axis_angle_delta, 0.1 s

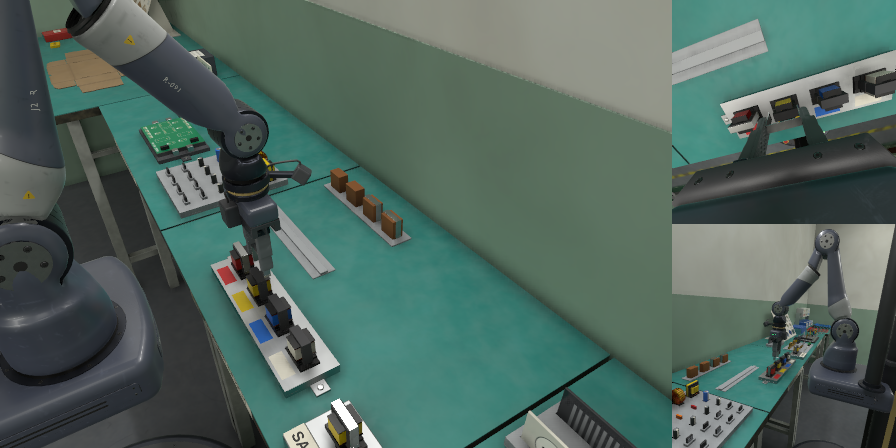R 363 15 101, 0 0 -100, 0 -100 0, 44. Base. Camera 170 -627 618, 38 72 -58, 87 -49 -5

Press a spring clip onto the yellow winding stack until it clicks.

position: -0.8 0.0 -0.3; rotation: -0.12 0.99 -0.03 0.1; gripper: 3.5
base: 0.0 0.0 0.0
